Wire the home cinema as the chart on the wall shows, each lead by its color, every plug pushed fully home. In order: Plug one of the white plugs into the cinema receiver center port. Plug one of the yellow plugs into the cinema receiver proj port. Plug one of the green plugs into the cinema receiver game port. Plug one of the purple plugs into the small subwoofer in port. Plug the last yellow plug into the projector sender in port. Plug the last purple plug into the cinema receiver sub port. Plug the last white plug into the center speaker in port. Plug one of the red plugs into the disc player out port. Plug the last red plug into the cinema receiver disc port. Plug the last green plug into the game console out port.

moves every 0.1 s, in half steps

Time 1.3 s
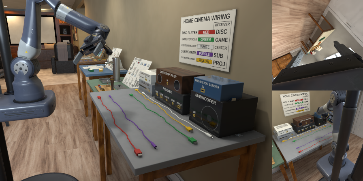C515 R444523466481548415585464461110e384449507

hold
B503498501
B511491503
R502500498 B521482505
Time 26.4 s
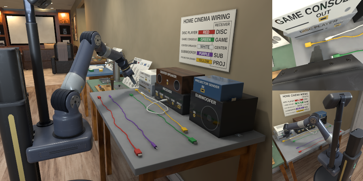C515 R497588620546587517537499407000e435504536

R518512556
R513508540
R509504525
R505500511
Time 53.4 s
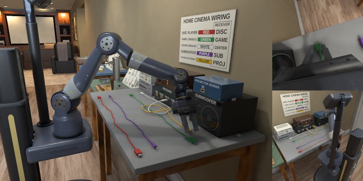C515 R556596434518587454407500464033e470507475

R501540492
R501530494
R500516496
R498508498
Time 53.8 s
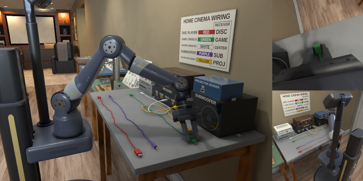C515 R556603433518587454407500464033e473510474

R498502500
hold
hold
R498498502500498500467
hold
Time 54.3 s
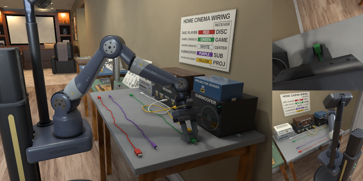C515 R556603433518587454407500463030e473510474

hold
hold
hold
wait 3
R500492502
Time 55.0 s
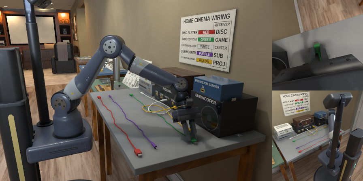C515 R556603433518587454407500463020e473510474

R498484504
R495468511500498500500
R491454521500492500500
R488438533500486500500
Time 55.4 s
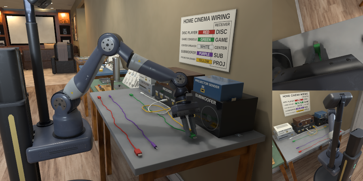C515 R556597436520587454408500460020e470507475

R483426544500478500500
R477418558500472500500
R474418567500468500500
R471426575502466500500
